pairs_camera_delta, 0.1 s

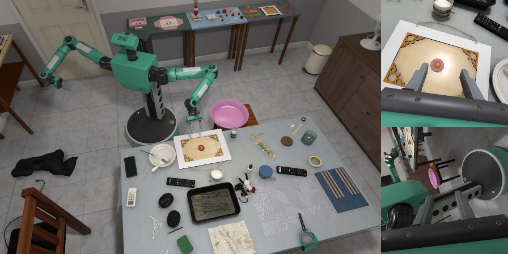R -1033 -333 1983, 87 42 25, -45 46 77, 42. L 48 29 1722, 23 96 17, -95 25 -18, 61. Base. Camera 1545, -1 -61 -80

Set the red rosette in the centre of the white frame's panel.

R: position x=+0 y=+0 z=+0 rotation rx=+0.1 ry=+0.0 rz=+0.0 | L: position x=-4 y=-12 z=-7 rotation rx=+0.1 ry=+0.0 rz=+0.0 | base forward=+0 left=+0 turn_left=+0.0
